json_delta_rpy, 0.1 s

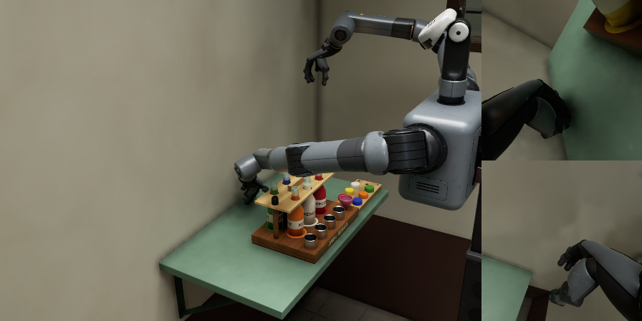R 629 -345 404, 0 0 -100, 97 -23 0, 50, tips 16 13 124, 27 80 125, 6 80 124, -13 40 66. L 734 -13 23, 37 6 -93, -16 99 0, 11, tips 17 -34 123, 25 -61 124, 6 -63 125, -13 -40 64. Base. Camera -300 1356 960, 56 -72 -41, -81 -59 -5

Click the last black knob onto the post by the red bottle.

{"left": {"position": {"x": 0.0, "y": -0.1, "z": 4.9}, "grip": 0.00}}
